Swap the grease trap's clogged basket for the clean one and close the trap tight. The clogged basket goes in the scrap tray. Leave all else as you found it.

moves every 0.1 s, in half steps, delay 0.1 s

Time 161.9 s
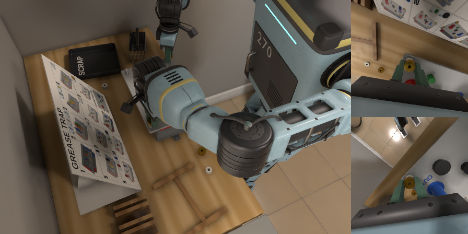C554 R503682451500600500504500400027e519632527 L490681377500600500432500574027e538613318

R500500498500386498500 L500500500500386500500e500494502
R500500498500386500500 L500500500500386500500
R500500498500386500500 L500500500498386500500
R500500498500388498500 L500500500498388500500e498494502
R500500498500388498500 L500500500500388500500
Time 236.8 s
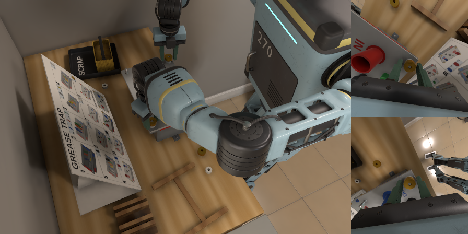C554 R503684451500600500592500538037e518626527 L490683377500600500453500412037e537613319

R500498500500380500500 L500498500500380500500
R500500500500380500500 L500500500500380500500e500496500
R500500498500380500500 L500500500500380502500
R500500500500380500500 L500498500500380502500
R500500500500380500500e498490500 L500500500500380500500e500494500
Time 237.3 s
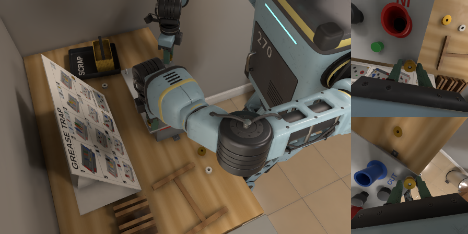C554 R503683451500600500507500600037e517624527 L490683377500600500558500419037e538613318

R500500500500380500500 L500500500500380500500
R500498500500380500500 L500500500500380500500
R500500500500384498500 L500500500500384500500e500496502
R500500500500396498500 L500500500500396500500
R500500500500438500500 L500500500500438500500
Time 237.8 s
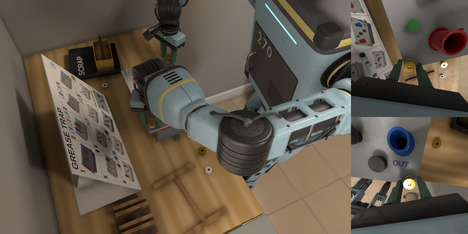C554 R503683451500600500416500554037e517623527 L490682377500600500599500511037e538611319

R500502500500478500500 L502502500500478500500
R500500500 L500500500500496500500
hold
R500500500500504500486 L500500500500504500486
R500500500500520500500 L500500500500522500500
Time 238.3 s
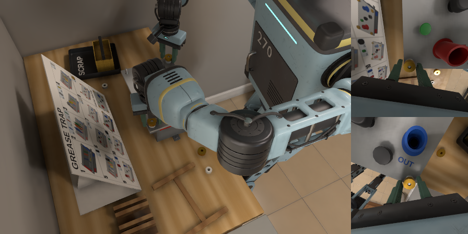C554 R503683451500600500412500547036e517623527 L490683377500600500598500520034e538612319

R500500500500544500500 L500500500500546500500
R500500500500576500500e500498502 L500500500500576500500e498498500
R500500500500600502500 L500500500500600500500
R500500500500612502500 L500500500500610500500
R500500500500614500500 L500500500500614500500e500502502
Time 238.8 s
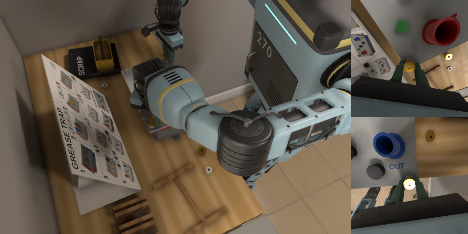C554 R503684451500600500465500594027e517623527 L490683377500600500586500449027e537613318

R500500500500614500500 L500500500500614500500
R500500500500614500500 L500500500500614500500
R500500500500614500500e500502500 L500500500500616498500e498502500
R500500500500614500500 L500500500500614498500
R500500500500614500500 L500500500500614500500
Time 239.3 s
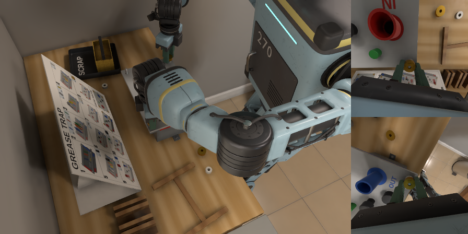C554 R503684451500600500565500576027e518625527 L490683377500600500498500400027e537613318

R500500500502614500500 L500500500500614500500e500500502
R500500500502614500500 L500500500500614500500
R500500500500616500500 L500500500500614500500
R500500500500616500500 L500500500500616500500e498500500
R500500500500614500500e500504498 L500500500500616500500
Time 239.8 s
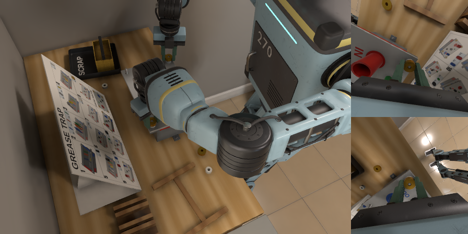C554 R503684451500600500598500480027e518627527 L490683377500600500412500453027e538614318

R500500500500614500500 L500500500500614500500
R498500500500616500500 L500500500500616500500
R498500500500618500500e500502498 L500500500500618500500e500502500
R498500500502616500504 L500500500500616500504
R500500500500606500500 L500500502500604500500
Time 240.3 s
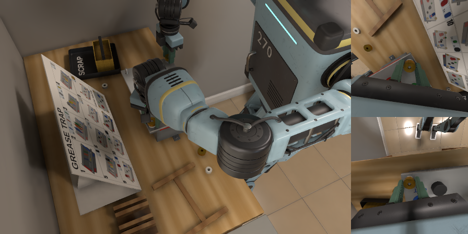C554 R503684451500600500533500405030e518628527 L490683377500600500415500553030e538614318

R500500502500584500500 L500500500500584500500
R500500500500548500500 L500500500500550500500e498496502
R500500500
R498500500500508500500
hold
